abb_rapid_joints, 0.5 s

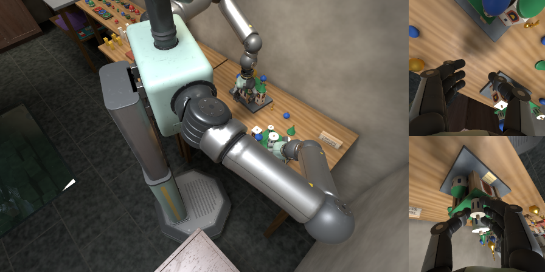R joints 71 65 -106 119 -36 -9 -24, 420 -177 948, 14 48 -87, -92 39 7, 21, tips 0 -19 145, 23 14 146, 0 19 147, -23 14 146. L joints 93 34 -119 116 -64 -10 -49, 423 159 972, 0 0 -100, 79 -61 0, 43, tips 0 31 145, 23 -30 147, 0 -30 146, -23 -30 146. Torso joints 893. Base. Camera -33 -574 1865, 16 54 -82, 93 -36 -5
T_ROB_R: MoveAbsJ [70.9,64.8,-106.0,118.8,-36.1,-8.6,-23.8], vmax, fine, tool0;
T_ROB_R: g_MoveTo 20.6;
T_ROB_R: Set_thumb [0.0,-18.9,145.3];
T_ROB_R: Set_index [23.0,13.7,146.1];
T_ROB_R: Set_middle [0.0,19.4,147.1];
T_ROB_R: Set_ring [-23.0,13.9,146.4];
T_ROB_L: MoveAbsJ [92.9,34.5,-118.6,116.3,-64.2,-9.7,-48.9], vmax, fine, tool0;
T_ROB_L: g_MoveTo 43.5;
T_ROB_L: Set_thumb [0.0,31.3,145.0];
T_ROB_L: Set_index [23.0,-29.9,146.6];
T_ROB_L: Set_middle [0.0,-29.8,146.4];
T_ROB_L: Set_ring [-23.0,-29.6,146.5];
Set_torso [892.9];
Set_base [0.0,0.0,0.0];

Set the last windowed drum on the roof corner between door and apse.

T_ROB_R: MoveAbsJ [69.3,63.9,-106.3,117.2,-34.5,-8.7,-25.2], vmax, fine, tool0;
T_ROB_R: g_MoveTo 5.8;
T_ROB_R: Set_thumb [0.0,-14.8,143.2];
T_ROB_R: Set_index [23.0,13.8,146.5];
T_ROB_R: Set_middle [0.0,12.6,145.1];
T_ROB_R: Set_ring [-23.0,13.8,146.5];
T_ROB_L: g_MoveTo 43.7;
T_ROB_L: Set_thumb [0.0,31.4,144.8];
T_ROB_L: Set_index [23.0,-29.7,146.5];
T_ROB_L: Set_middle [0.0,-29.6,146.1];
T_ROB_L: Set_ring [-23.0,-29.4,146.3];
Set_base [-0.1,0.2,0.0];
